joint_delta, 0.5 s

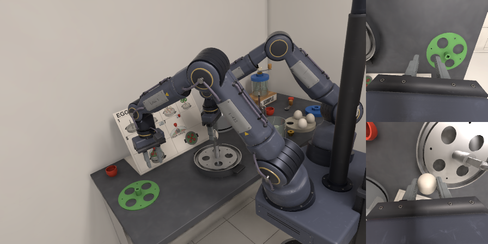R joints -46 54 -18 78 -2 61 12, 475 72 98, 0 0 -100, -38 92 0, 42. L joints 3 23 -22 87 -11 63 -27, 462 400 141, 0 0 -100, 15 99 0, 36. Torso joints 516. Camera -281 753 688, 74 -51 -44, -62 -77 -15

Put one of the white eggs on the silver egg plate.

R421574513427528521607496 L499500500500500501501500
